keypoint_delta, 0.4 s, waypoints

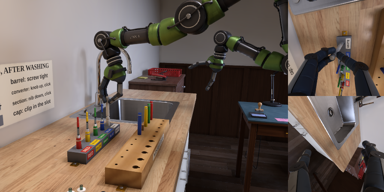R 304 164 1342, -56 70 44, -54 -72 44, 126, tips 0 -75 146, 12 74 147, -12 74 147. L -139 221 992, -25 96 12, 88 27 -39, 1, tips 0 9 144, 12 -9 146, -12 -9 146. Base. Camera 365, 0 20 98, 100 -2 0

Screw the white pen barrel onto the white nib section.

R500500500i500500500m500500500 L468501479539498531575501546t500491496i500508497m500509496 B500500500
